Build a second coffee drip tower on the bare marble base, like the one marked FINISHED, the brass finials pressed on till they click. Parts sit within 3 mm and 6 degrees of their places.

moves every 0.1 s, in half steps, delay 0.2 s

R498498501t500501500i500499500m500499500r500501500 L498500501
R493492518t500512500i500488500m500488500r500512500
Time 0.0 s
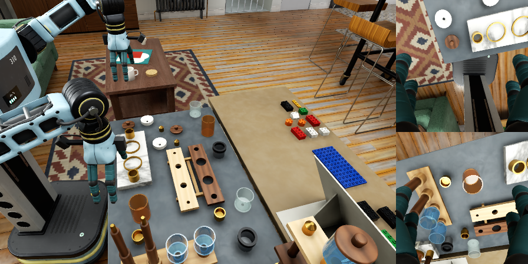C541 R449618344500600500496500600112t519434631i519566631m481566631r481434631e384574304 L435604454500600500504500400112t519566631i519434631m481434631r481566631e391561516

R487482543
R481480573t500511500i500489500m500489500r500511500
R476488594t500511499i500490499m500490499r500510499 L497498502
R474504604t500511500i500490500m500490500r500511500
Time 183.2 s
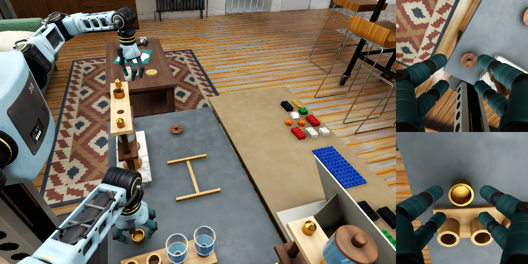C541 R460664330500600500597500525042t519471631i519529632m481529631r481471631e434590261 L434624482500600500570500428033t518525631i519475631m481475631r481524631e362585501

hold
R497512500
R497524500
R497532500
R499534498t500505500i500495500m500495500r500505500
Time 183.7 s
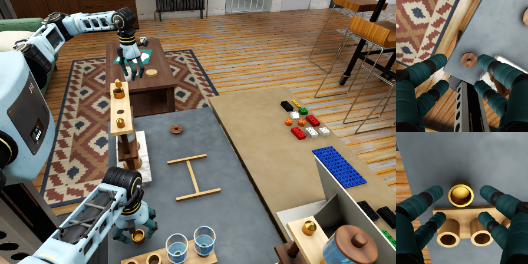C541 R460665330500600500597500525042t519471631i519529632m481529631r481471631e434590261 L434624482500600500570500428033t518525631i519475631m481475631r481524631e362585501

R499530498t500508498i500488497m500488497r500512497
R499524498499500498500t500504500i500496500m500496500r500504500
R497514500t500509497i500486496m500487496r500514496
Rt500499501i500503501m500502501r500498501
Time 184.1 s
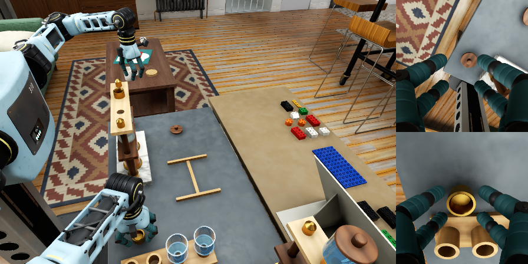C541 R460671330500600500597500525030t519476631i519522631m481522630r481477630e436592262 L434624482500600500570500428033t518525631i519475631m481475631r481524631e362585501

R497500500500500500500m500503501
Rt500502502i500498502m500499502r500501502
Rt500504500i500496501m500497501
Rt500506500i500495500r500505500
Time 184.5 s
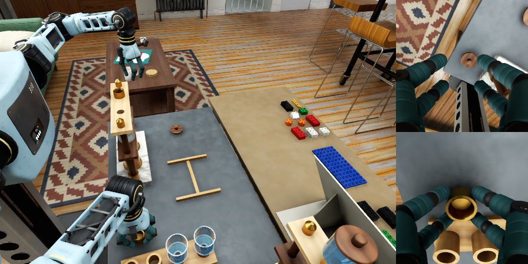C541 R460672330500600500597500525028t519478631i519521631m481521631r481479631e436592262 L434624482500600500570500428033t518525631i519475631m481475631r481524631e362585501

Rt500505500i500496500m500495500r500505500
R499500498t500507498i500490497m500491497r500510497
Rt500512495i500481492m500482493r500518492
Rt500509496i500484493m500486494r500515494
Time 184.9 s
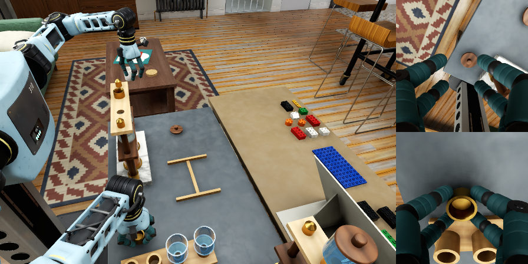C541 R460672330500600500597500525017t519484631i519517631m481516631r481484631e436592262 L434624482500600500570500428033t518525631i519475631m481475631r481524631e362585501

Rm500488495r500513494
Rt499506498i500488495m500490496r500511495
Rt499505498i500489495
Rm500491496r500510496
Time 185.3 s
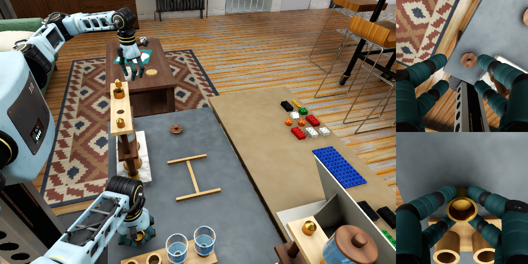C541 R460672330500600500597500525012t519486630i519514631m481514630r481486630e436592262 L434624482500600500570500428033t518525631i519475631m481475631r481524631e362585501

Ri500490496
R500492500i500489496
R500462500m500490496r500511495
R500428500t500506498i500488495
R498396501
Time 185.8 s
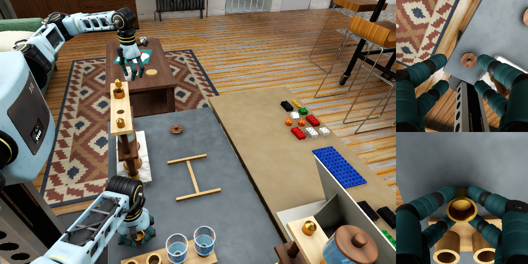C541 R460671330500600500597500525012t519486630i519514630m481514630r481486630e435592262 L434624482500600500570500428033t518525631i519475631m481475631r481524631e362585501

R496378505t500508497i500486494m500488495r500514494
R496370511t499509496i500484493m500486494r500516493
R493370518t499510496i500482492m500484493r500518492
R493370523e519460515
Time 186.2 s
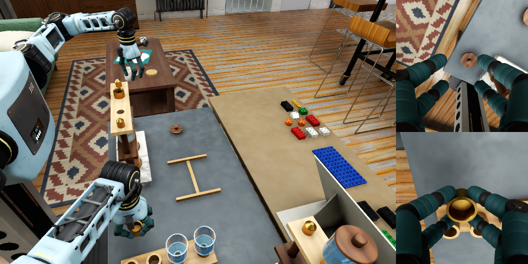C541 R460650331501600500597499525012t519486630i519514630m481514630r481487630e433588260 L434624482500600500570500428033t518525631i519475631m481475631r481524631e362585501

R492372529t500510496i500481491m500483492e527454522
R490372533
R488374540
R485378549
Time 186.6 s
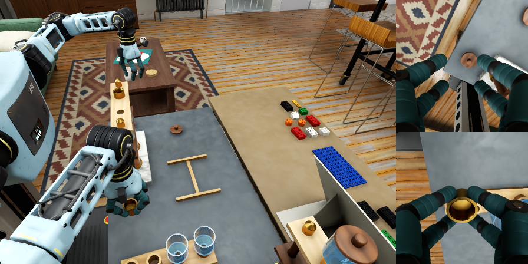C541 R459628336501600500597499525011t519486630i519513630m481513630r481487630e436581263 L434624482500600500570500428033t518525631i519475631m481475631r481524631e362585501

R484382558
R481386567
R479392574e541430577
R476400584500500500500e536426586
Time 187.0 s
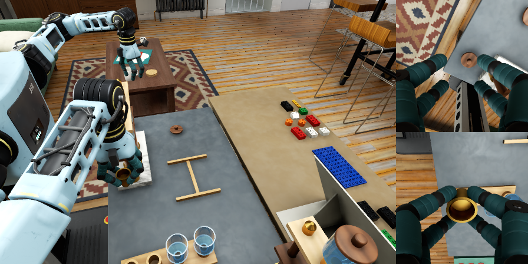C541 R456607345500600500597500525011t519486630i519513630m481513630r481487630e444571272 L434624482500600500570500428033t518525631i519475631m481475631r481524631e362585501

R474410594e530426595
R471422603
R470434612
R469450617
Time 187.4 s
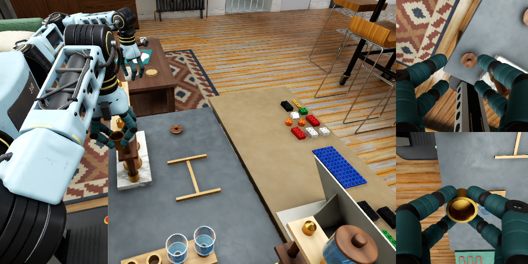C541 R452591361500600499597500525011t519486630i519513630m481513630r481487630e450558288 L434624482500600500570500428033t518525631i519475631m481475631r481524631e362585501

R467468621
R467492624502500499500e503466619
R466514622e499476614
R470544612e501492603
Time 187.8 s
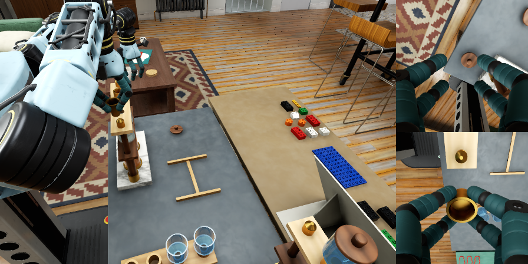C541 R447585382500600498597500525011t519486630i519513630m481513630r481487630e452550309 L434624482500600500570500428033t518525631i519475631m481475631r481524631e362585501

R473568596
R483580566
R488576537
R494552515
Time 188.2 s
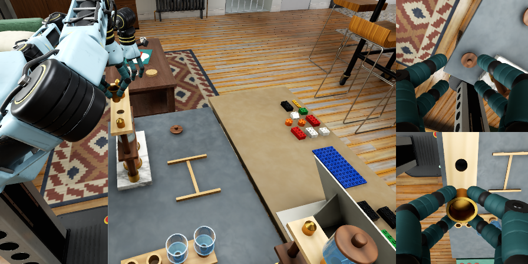C541 R443593398500600498597500525011t519486630i519513630m481513630r481487630e452550325 L434624482500600500570500428033t518525631i519475631m481475631r481524631e362585501

R495526504
hold
hold
hold
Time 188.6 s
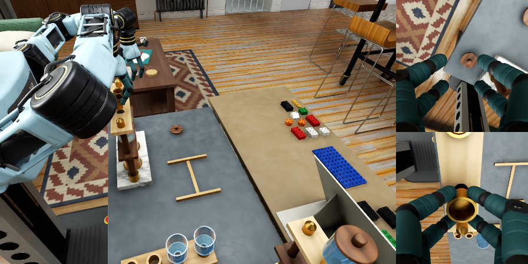C541 R442601402501600499597500525011t519486630i519513630m481513630r481487630e454552327 L434624482500600500570500428033t518525631i519475631m481475631r481524631e362585501

hold
R500504497
R500508497
R499512496
R499512496
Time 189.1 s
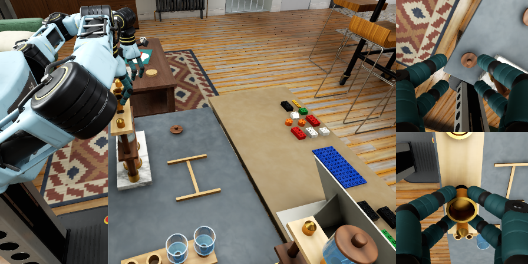C541 R442602402501600499597500525011t519486630i519513630m481513630r481487630e454553327 L434624482500600500570500428033t518525631i519475631m481475631r481524631e362585501

R498512497
R499512498
R499512498
R498512497
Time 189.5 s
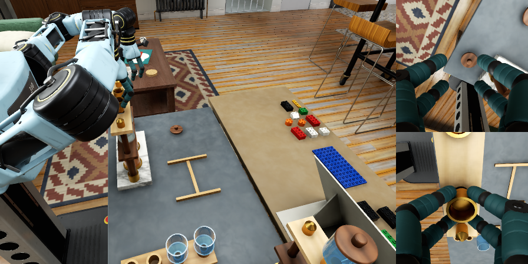C541 R442604402501600499597500525011t519486630i519513630m481513630r481487630e454554327 L434624482500600500570500428033t518525631i519475631m481475631r481524631e362585501

R498512497
R498512497
R499512498
R499514498
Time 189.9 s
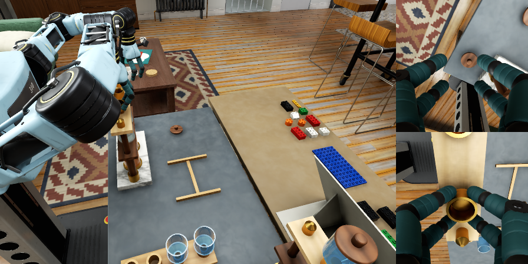C541 R442607402501600499597500525011t519486630i519513630m481513630r481487630e455555327 L434624482500600500570500428033t518525631i519475631m481475631r481524631e362585501

R499512498
hold
R499502496
hold
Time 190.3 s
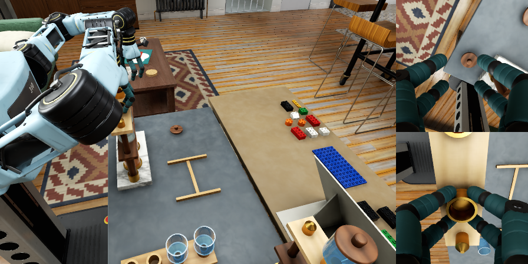C541 R442609402501600499597500525011t519486630i519513630m481513630r481487630e455556327 L434624482500600500570500428033t518525631i519475631m481475631r481524631e362585501

hold
Rt499510496i501481491m501484493r501518491
hold
R499500498t499509497i501483492m501485494r501516493
Rt500504499i500492497m500493498r500508497
Rt500499500i500501500m500501500r500499500
Rt500498500i500503500m500502500r500497500
Rt500496500i500504500m500504500r500496500
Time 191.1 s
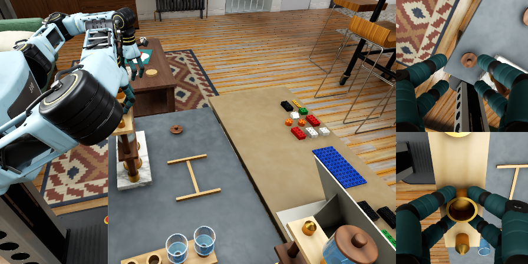C541 R442609402501600499597500525014t519485630i519515630m481515630r481485630e455556327 L434624482500600500570500428033t518525631i519475631m481475631r481524631e362585501

Rt500491500i500509500m500509500r500491500
Rt499490500i500510500m500510500r500490500
Rt499494501i500507501m500507501r500493501
hold
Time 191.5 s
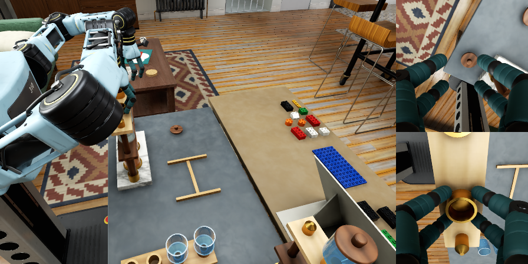C541 R442609402501600499597500525029t519477630i519522631m481522630r481478630e455556327 L434624482500600500570500428033t518525631i519475631m481475631r481524631e362585501

hold
hold
R501466494500496500500i500499500e490484497
R507434487500492500500
R528422461500482500500
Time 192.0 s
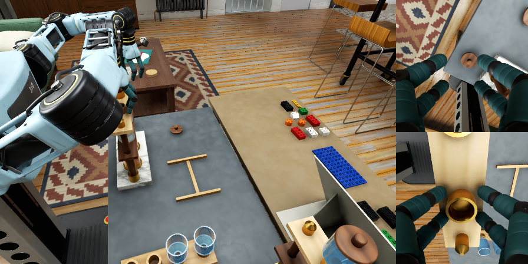C541 R442608402501600499597500525034t518475631i519525631m481525631r481475631e455555327 L434624482500600500570500428033t518525631i519475631m481475631r481524631e362585501

R550432434500472500500t500494500i500506500m500506500r500494500
R569454412500466500500t500485500i500515500m500515500r500485500
R578470402500462500500i500515500
R580486398500462500500e506526412
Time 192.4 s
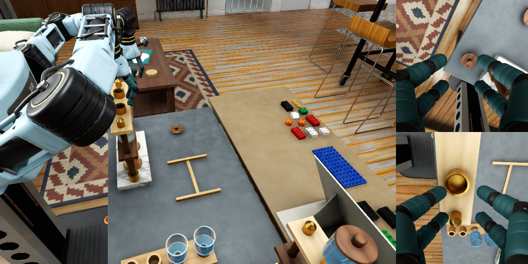C541 R450596393501600500592499539045t518469631i519530632m481530631r481470631e455554317 L434624482500600500570500428033t518525631i519475631m481475631r481524631e362585501

R580494398499462498500e500528414
R580502398497462500500e496532420
R578510397497462500500e494536424
R580516398497462500500
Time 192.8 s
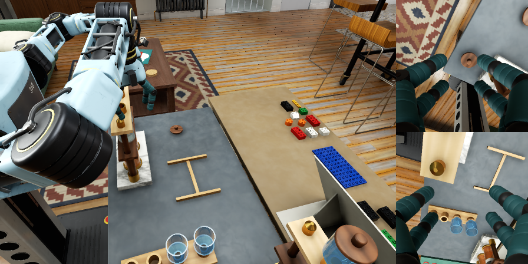C541 R462594378501600501583499556063t518460631i519540631m481539631r481460631e456559302 L434624482500600500570500428033t518525631i519475631m481475631r481524631e362585501

R579522399499462498500
R579530399499462498500
R577538400499462498500
R576544401499462498500
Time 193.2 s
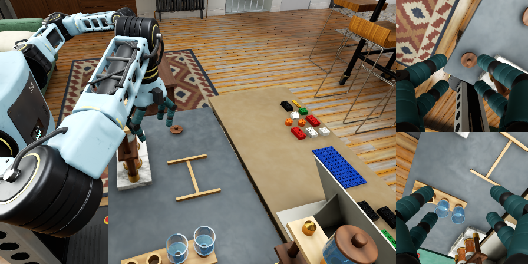C541 R478598359500600501565499576064t518460631i519540631m481540631r481460631e454566289 L434624482500600500570500428033t518525631i519475631m481475631r481524631e362585501

R574552405499462498500
R569562409497462500500e484534459
R567570413497462500500e482530463
R562580420499462498500
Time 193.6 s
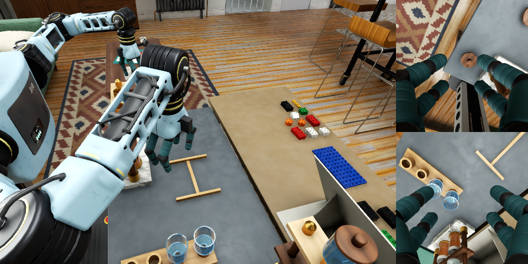C541 R490605344500600501549499587064t518460631i519540631m481540631r481460631e451573280 L434624482500600500570500428033t518525631i519475631m481475631r481524631e362585501

R557590426499462498500
R550600437499462498500
R543608444499462498500
R533616457499460498500
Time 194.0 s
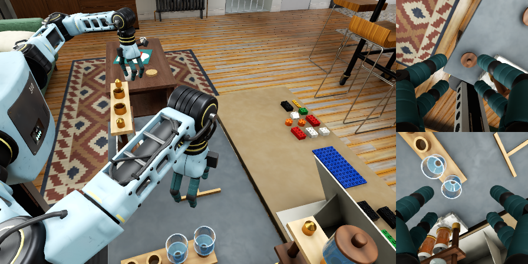C541 R501619331499600501528499596064t518460631i519540631m481540631r481460631e449579276 L434624482500600500570500428033t518525631i519475631m481475631r481524631e362585501

R524620466499462498500
R513610477499472498500
R506590488500484497500e499522498
R501556494
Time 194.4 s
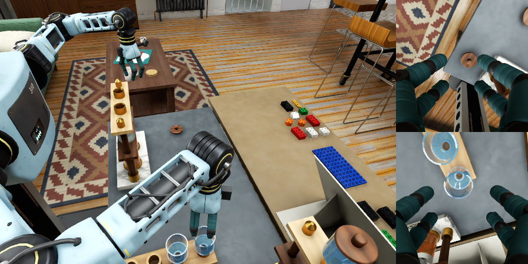C541 R507639324499600500505500600064t518460631i519540631m481540631r481460631e449586274 L434624482500600500570500428033t518525631i519475631m481475631r481524631e362585501

hold
R499508498
hold
R499500498
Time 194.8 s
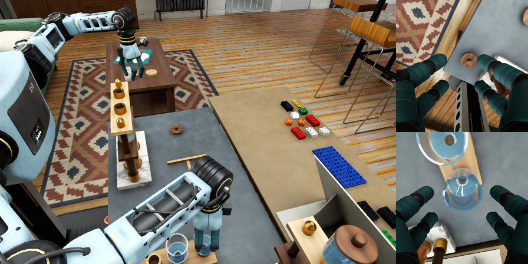C541 R507648323500600500501500600064t518460631i519540631m481540631r481460631e448588274 L434624482500600500570500428033t518525631i519475631m481475631r481524631e362585501

R497502500
R497514500
R498528501497500500500
R498540501
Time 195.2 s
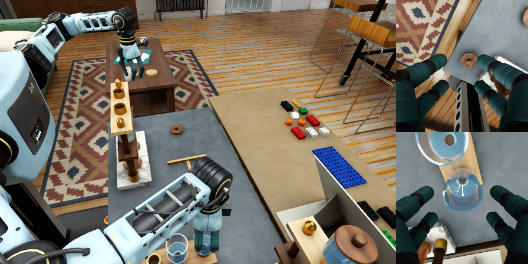C541 R507650323500600500501500600064t518460631i519540631m481540631r481460631e448588274 L434624482500600500570500428033t518525631i519475631m481475631r481524631e362585501

R500542500t500504500i500496500m500496500r500504500
R497538500t500508499i500489499m500488499r500511499
R497530500t500503500i500496500m500496500r500504500
Rt500510499i500486498m500486498r500514498
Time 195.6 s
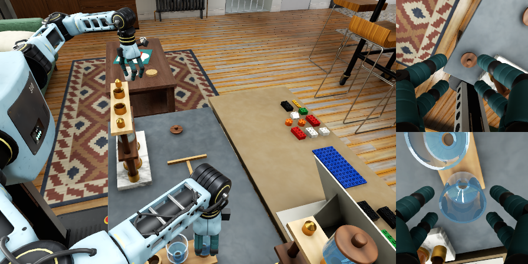C541 R507657323500600499501501600053t518465631i519535631m481534631r481465631e449590275 L434624482500600500570500428033t518525631i519475631m481475631r481524631e362585501

Rt500499500i500502500m500503500r500498500
R499502498t500498500
Rt500503500i500495500m500496500r500504500
Rt500514498i500479496m500479496r500521496
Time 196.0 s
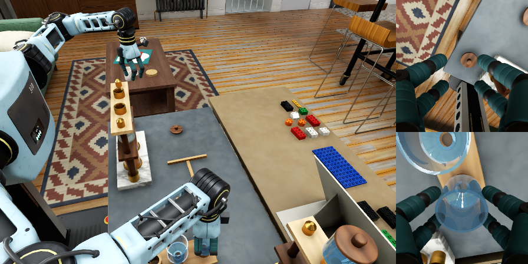C541 R507659323500600499501501600052t518466631i519534631m481533631r481467631e449591275 L434624482500600500570500428033t518525631i519475631m481475631r481524631e362585501

Rt500525493i500463487m500463487r500537487
Rt500528489i500458480m500459480r500541480
Rt500522493i500466486m500467486r500534486
Rt500516496i500473490m500474491r500526491
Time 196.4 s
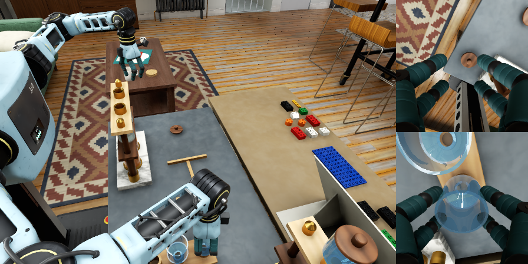C541 R507659323500600499501501600040t519472630i519528631m481527630r481473630e449591275 L434624482500600500570500428033t518525631i519475631m481475631r481524631e362585501

Rt499512498i500478493m500479494r500521494
Rt499509498i500482495m500482495r500517495
Rt499508499i500484496m500485496r500515496
Rt500507499i500486497m500487497r500513497
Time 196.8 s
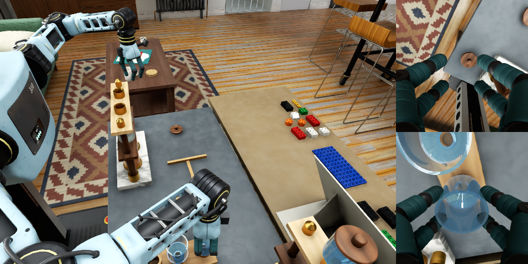C541 R507659323500600499501501600041t519471630i519528631m481528631r481472631e449591275 L434624482500600500570500428033t518525631i519475631m481475631r481524631e362585501

Ri500487497m500488497r500513497
Rt500507499i500488497m500489498r500512498
R498498501
Rt499506499m500490498
Ri500489498
R497498500r500512498
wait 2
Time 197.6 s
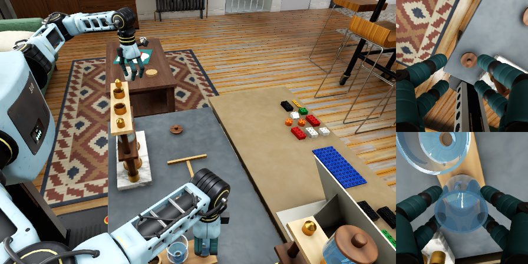C541 R507659323500600499501501600042t519470631i519529631m481528631r481471631e449591275 L434624482500600500570500428033t518525631i519475631m481475631r481524631e362585501

R497460500
R498422501
R495386504
R492370509i500490498m500490498r500511497e498456501
R485364517
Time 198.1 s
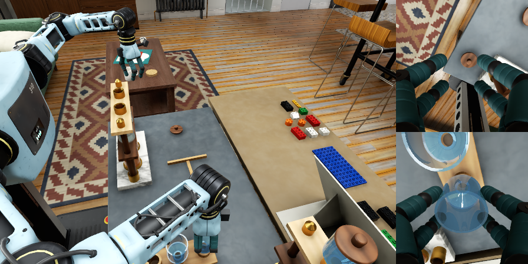C541 R507651323500600499501501600042t519470631i519529631m481528631r481471631e449588274 L434624482500600500570500428033t518525631i519475631m481475631r481524631e362585501

R480366526t500505499
R472370536
R467374546t500506499i501489497
R460380556
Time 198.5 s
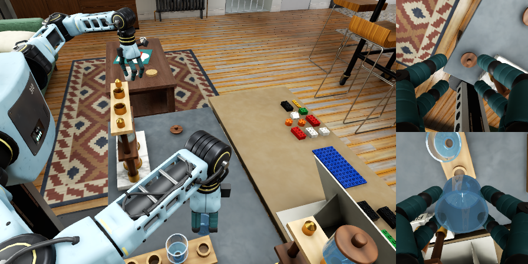C541 R504625327501600499501501600042t519470631i519529631m481528631r481471631e449581275 L434624482500600500570500428033t518525631i519475631m481475631r481524631e362585501

R452386565i501488497m501489497r501512497
R446394574500500500500e517452542
R441402581i501488497m501489497r501512497e513440546
R436412587t499507499i501488497r501512497e509432551
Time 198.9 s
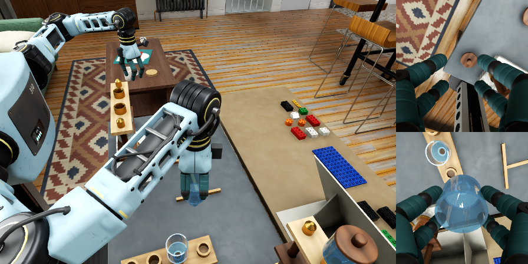C541 R497605338501600499501501600042t519470631i519529631m481528631r481471631e451574281 L434624482500600500570500428033t518525631i519475631m481475631r481524631e362585501

R431420591e503426556
R428428596e500428563
R427434599e494426568
R425442603500500500500e493434573
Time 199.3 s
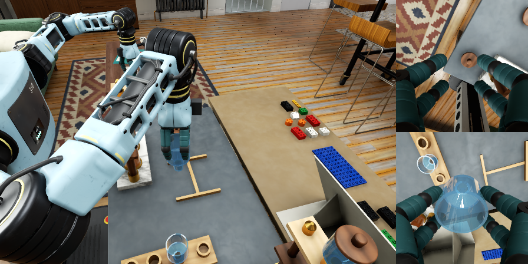C541 R487593352501600499501501600042t519470631i519528631m481528631r481471631e452561290 L434624482500600500570500428033t518525631i519475631m481475631r481524631e362585501

R424450604e494444578
R421456607e496454584
R422462608e494460588
R420470609e491464593
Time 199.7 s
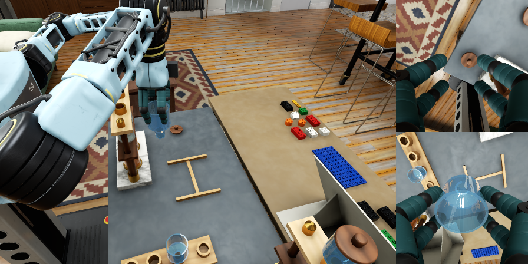C541 R474583369501600498501502600042t519470631i519528631m481528631r481471631e451551303 L434624482500600500570500428033t518525631i519475631m481475631r481524631e362585501

R420476609e486470597
R419482611e481474600
R417488612e475480602
R417496612502500499500e471484603
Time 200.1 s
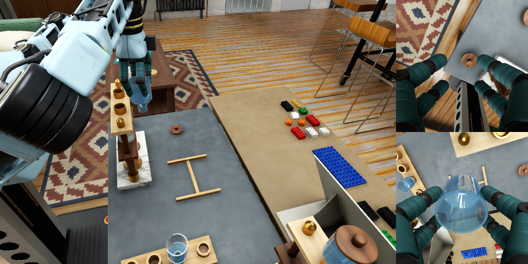C541 R459577391501600498501502600042t519470631i519528631m481528631r481471631e449545320 L434624482500600500570500428033t518525631i519475631m481475631r481524631e362585501

R417504612e466492604
R417514609e464500604
R422526603e461508600
R436540584e470514579
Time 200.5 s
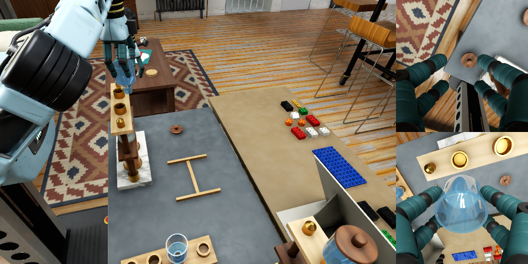C541 R447577408502600498501502600042t519470631i519528631m481528631r481471631e443543338 L434624482500600500570500428033t518525631i519475631m481475631r481524631e362585501

R454548561e481516555
R474536532
R487518513
hold
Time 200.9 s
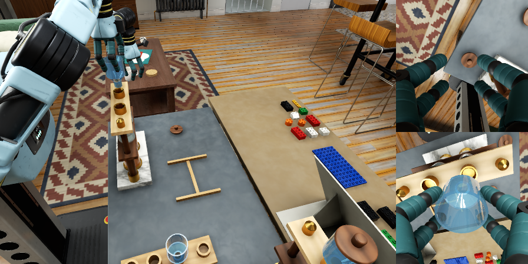C541 R437584423502600498501502600042t519470631i519528631m481528631r481471631e438545349 L434624482500600500570500428033t518525631i519475631m481475631r481524631e362585501

hold
hold
hold
hold
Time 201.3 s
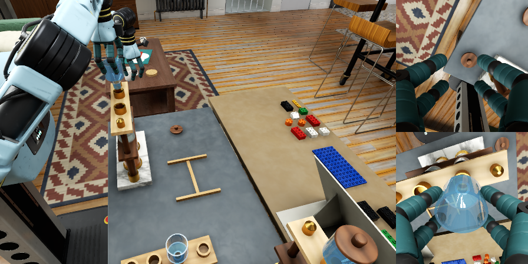C541 R436585424502600498501502600042t519470631i519528631m481528631r481471631e438545349 L434624482500600500570500428033t518525631i519475631m481475631r481524631e362585501

R499500496
hold
R498500494
hold
hold
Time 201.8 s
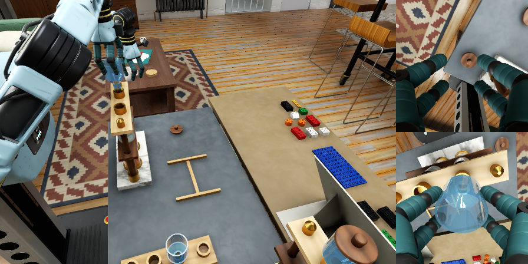C541 R436586423502600498501502600042t519470631i519528631m481528631r481471631e439545349 L434624482500600500570500428033t518525631i519475631m481475631r481524631e362585501

hold
R500500497
R500506497
R500510497
R499512496
R498512497
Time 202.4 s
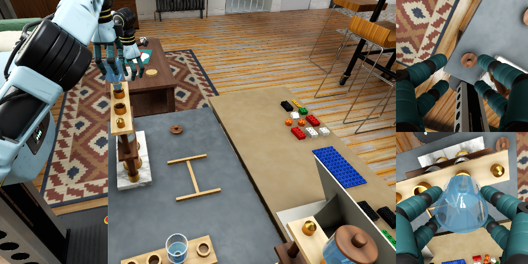C541 R436587423502600498501502600042t519470631i519528631m481528631r481471631e439545349 L434624482500600500570500428033t518525631i519475631m481475631r481524631e362585501

R498512497
R498512497
R498512497
R498512497
